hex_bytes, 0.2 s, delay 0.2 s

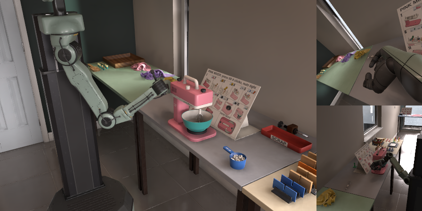R -31 585 1689, -53 42 74, 83 6 56, 10, tips 22 35 129, 23 78 131, 8 52 89, -13 48 80. Base. Camera 1549, -1 39 92, 100 3 0

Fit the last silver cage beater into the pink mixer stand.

831A2797E7F05B67EBE89800800800800800800800800800800800800800800800
